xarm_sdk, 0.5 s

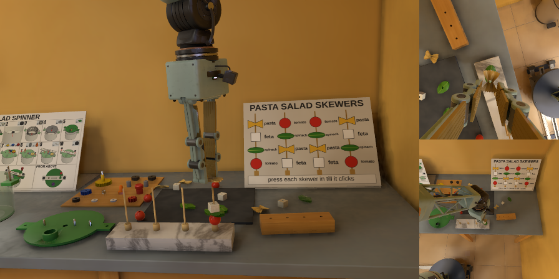R 699 192 176, 0 0 -100, -85 -53 0, 30. Base. Camera 405 -496 404, 40 89 -21, 90 -42 -6
arm.set_servo_cartesian([698.8, 192.4, 176.3, -179.8, -0.1, -58.3])
arm.set_gripper_position(143)
base.move(0.0, 0.0, 0.0)

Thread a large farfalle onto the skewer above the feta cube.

arm.set_servo_cartesian([698.8, 192.3, 158.2, -179.9, -0.1, -58.3])
arm.set_gripper_position(2)
base.move(-0.1, 0.1, 0.0)
